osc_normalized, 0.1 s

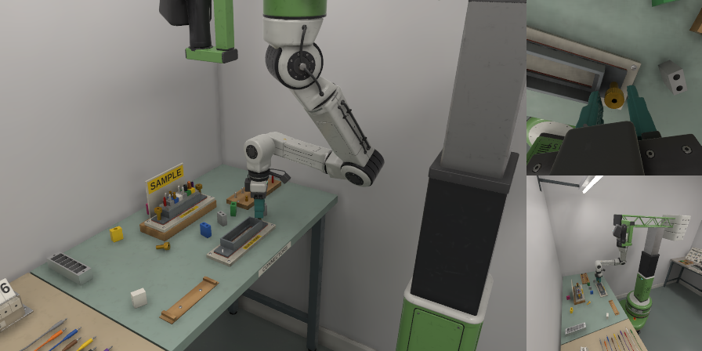R 536 -169 864, 0 0 -100, 45 -89 0, 34. Base. Camera -170 939 1614, 48 -77 -43, -85 -53 -1

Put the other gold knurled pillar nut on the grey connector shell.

[-0.001, 0.000, 0.010, 0.000, 0.000, 0.000, 0.28, 0.000, 0.000, 0.000]
